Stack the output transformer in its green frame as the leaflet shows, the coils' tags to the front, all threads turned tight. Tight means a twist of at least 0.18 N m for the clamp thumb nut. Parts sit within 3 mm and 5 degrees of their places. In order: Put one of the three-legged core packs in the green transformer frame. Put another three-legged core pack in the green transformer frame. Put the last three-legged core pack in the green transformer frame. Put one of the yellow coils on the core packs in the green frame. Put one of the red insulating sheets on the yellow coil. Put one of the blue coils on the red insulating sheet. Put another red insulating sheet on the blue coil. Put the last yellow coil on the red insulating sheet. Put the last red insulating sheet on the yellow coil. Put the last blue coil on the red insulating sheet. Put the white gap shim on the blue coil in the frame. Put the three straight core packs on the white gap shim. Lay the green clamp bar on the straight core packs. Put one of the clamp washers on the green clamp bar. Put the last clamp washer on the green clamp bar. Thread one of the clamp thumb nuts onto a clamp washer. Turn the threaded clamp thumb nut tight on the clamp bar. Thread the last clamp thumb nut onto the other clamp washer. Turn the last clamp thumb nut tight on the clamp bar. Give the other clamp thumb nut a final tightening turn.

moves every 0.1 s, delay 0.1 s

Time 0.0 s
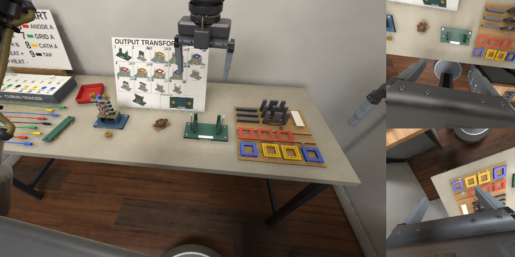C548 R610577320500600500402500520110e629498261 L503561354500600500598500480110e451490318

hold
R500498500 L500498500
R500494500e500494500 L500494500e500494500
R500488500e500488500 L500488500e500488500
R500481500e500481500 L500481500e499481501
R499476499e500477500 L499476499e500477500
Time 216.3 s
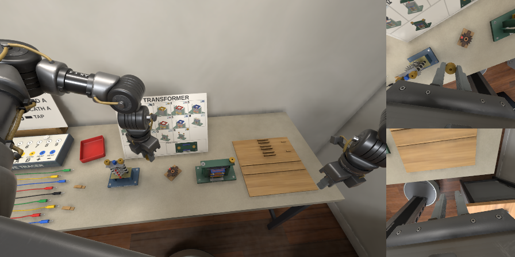C548 R608639310500600500598500522022e644545268 L460642339500600500585500448025e406549339

L566513505500489500500e566511516
L566512505501488499500
L564513504501489499500
L562513504501489499500
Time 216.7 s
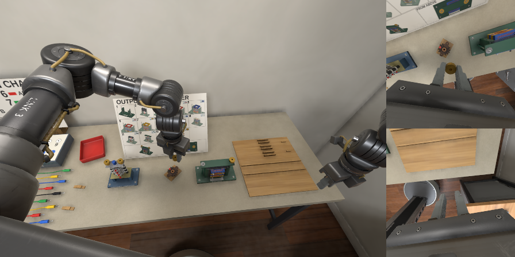C548 R608639310500600500598500522022e644545268 L486647341500600500592500462025e431554343

L557512503500490500500
L547511503500491500500
L535510501500494500500e537508495
L521509501501496499500e520506496
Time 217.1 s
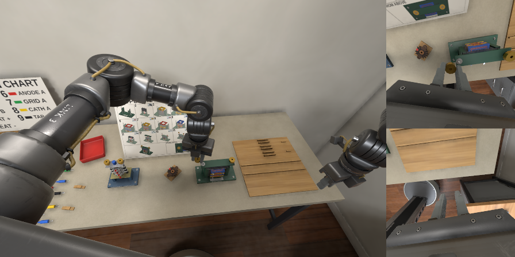C548 R607639310500600500598500522022e643545268 L504652342499600499596501473025e449559342

L510507501e511504498
L503505501
L500502500
hold
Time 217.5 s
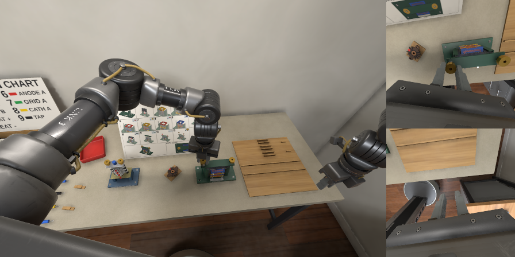C548 R608639310500600500598500522022e644545268 L507655342500600500597500474025e452560341

hold
hold
L500501500499500500500
L500502500
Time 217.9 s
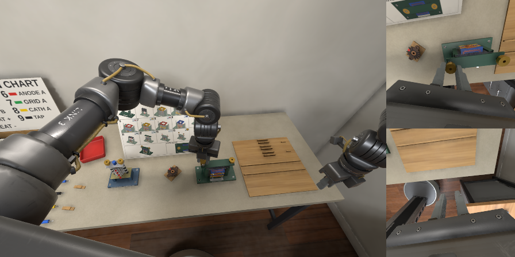C548 R608639310500600500598500522022e644545268 L507655343500600500597500474025e452560341

L500504500
L500505500
L500506500
L500507501
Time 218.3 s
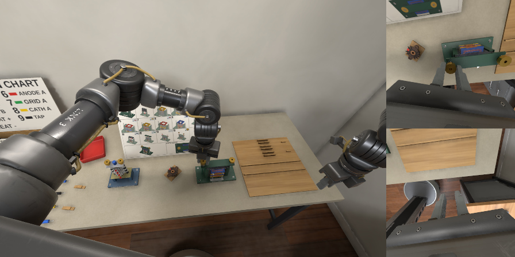C548 R608639310500600500598500522022e644545269 L507656343500600499597500474025e452562342

hold
L500503501500500500500
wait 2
L500498501
L500494501
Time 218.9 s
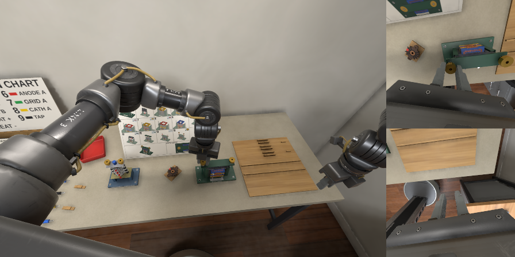C548 R608639310500600500598500522022e644545269 L507656342500600499597500474025e453562341

L500493501
hold
hold
hold
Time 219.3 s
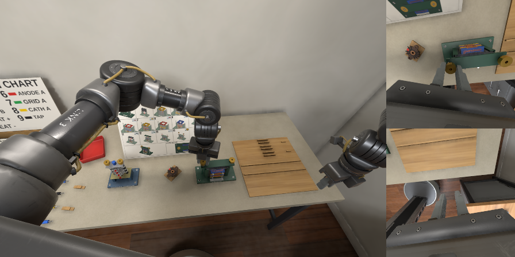C548 R608639310500600500598500522022e644545268 L507655342500600499597500474025e452561341

L499499500
L499501501
L500502501
L500502501
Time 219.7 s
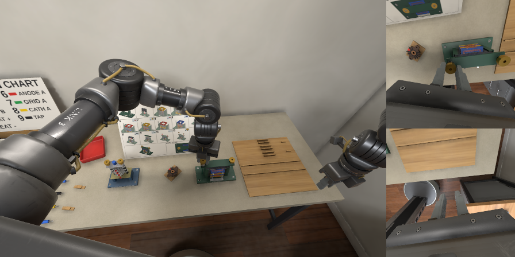C548 R608639309500600500598500522022e644545268 L507655342500600499597500474025e452561341

L500503500
L500503500
L501503500
hold
